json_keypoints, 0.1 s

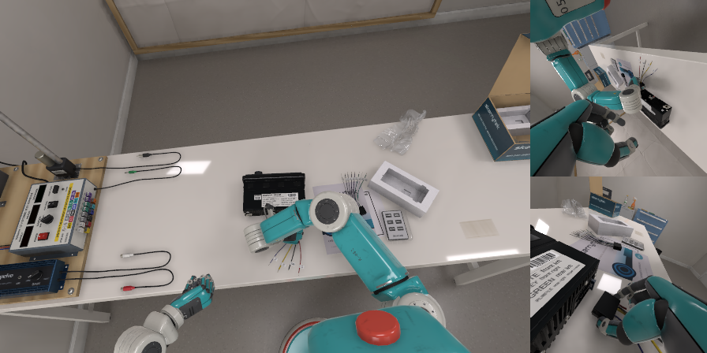R 340 -227 18, 26 -46 -85, -86 -51 1, 15, tips 11 13 82, 10 47 83, 4 30 41, -7 28 37, -14 27 34. L 384 35 202, 64 -55 -54, 69 72 9, 10, tips 10 -17 82, 10 -45 82, 4 -29 49, -7 -26 44, -14 -26 40. Camera 181 4 808, 36 -33 -87, -77 -64 -7
{"right": {"points": [309.1, -172.1, 120.2, 355.3, -218.5, 18.2, 324.8, -236.3, 18.6], "thumb": [10.6, 13.0, 82.2], "index": [10.3, 46.8, 82.9], "middle": [4.2, 29.7, 41.2], "ring": [-7.1, 28.5, 37.3], "little": [-14.1, 27.0, 34.1]}, "left": {"points": [306.5, 100.8, 266.0, 394.0, 45.6, 203.2, 373.3, 24.2, 200.4], "thumb": [9.9, -16.9, 81.7], "index": [10.0, -44.6, 82.5], "middle": [4.3, -28.7, 49.2], "ring": [-7.1, -26.1, 43.8], "little": [-14.4, -26.0, 39.5]}}

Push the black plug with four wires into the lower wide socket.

{"right": {"points": [310.0, -173.3, 118.4, 350.6, -225.2, 17.6, 333.1, -235.4, 17.9], "thumb": [11.5, 24.9, 79.4], "index": [11.2, 35.2, 80.1], "middle": [4.2, 29.7, 41.1], "ring": [-7.2, 28.7, 37.2], "little": [-13.8, 27.0, 34.1]}, "left": {"points": [306.6, 100.8, 266.1, 394.0, 45.7, 203.2, 373.3, 24.2, 200.4], "thumb": [10.0, -16.8, 81.7], "index": [9.9, -44.9, 82.5], "middle": [4.3, -28.7, 49.5], "little": [-14.2, -25.5, 38.9]}}
